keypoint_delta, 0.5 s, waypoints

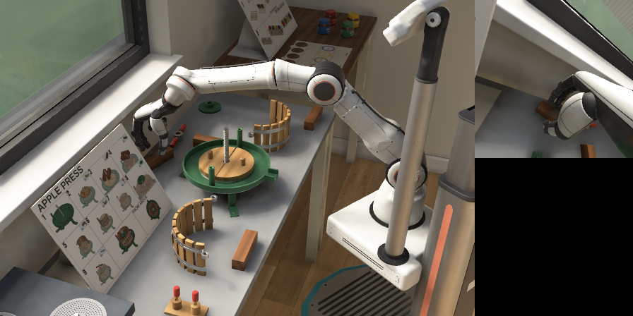R -277 1056 1638, 1 100 -3, -81 2 58, 50, tips 21 31 177, 33 102 178, 9 102 178, -14 57 94, -31 55 85. Base. Camera 1148, 0 56 83, 100 0 0

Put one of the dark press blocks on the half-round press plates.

R487526520490502502503499504t500502500i500500500m500500500r500500500l500500500 B500500500
